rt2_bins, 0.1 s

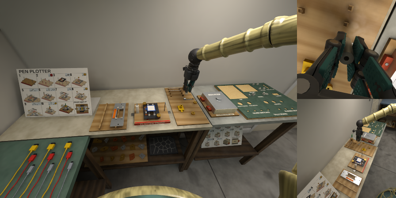R 801 -320 96, 1 0 -100, 3 -100 0, 15. Base. Head -3 39. Camera 136 -5 550, 78 -4 -63, -5 -100 0

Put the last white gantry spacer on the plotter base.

0 116 144 135 128 128 128 255 128 128 128 128 128
